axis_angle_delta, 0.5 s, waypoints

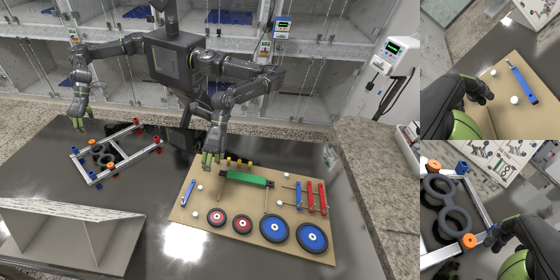R 530 -119 89, 2 2 -100, 92 38 2, 44, tips 15 17 124, 24 76 125, 6 76 125, -10 41 66, -22 39 60. L 419 474 119, 1 1 -100, -96 -29 -1, 74, tips 15 -2 124, 24 -91 126, 7 -91 125, -10 -40 66, -22 -39 60. Base. Camera 870 755 725, -61 -39 -69, -54 84 1

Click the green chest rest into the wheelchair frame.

right position: 0.0 0.0 0.0; gripper: 4.4; thumb: 0.0 0.0 0.0; index: 0.0 0.0 0.0; middle: 0.0 0.0 0.0; ring: 0.0 0.0 0.0; little: 0.0 0.0 0.0
left position: -6.2 12.2 -3.2; rotation: -0.28 0.79 0.54 0.9; gripper: 7.4; thumb: 0.0 0.0 0.0; index: 0.0 0.0 0.0; middle: 0.0 -0.1 0.0; ring: 0.0 0.0 0.0; little: 0.0 0.0 0.0
base: 0.0 0.0 0.0
